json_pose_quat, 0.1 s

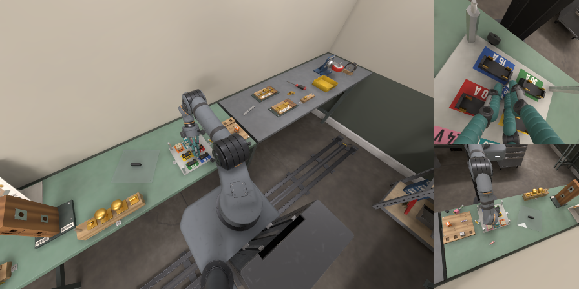R 499 -48 20, -52 16 -84, -80 25 54, 16. Base. Camera -1 129 879, 47 -32 -82, -56 -83 0
{"arm": {"position": [0.499, -0.048, 0.020], "rotation": [0.167, 0.569, -0.772, -0.229], "gripper": 0.016}, "base": [0.000, 0.000, 0.000]}

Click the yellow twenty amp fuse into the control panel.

{"arm": {"position": [0.499, -0.048, 0.024], "rotation": [0.166, 0.568, -0.773, -0.229], "gripper": 0.000}}
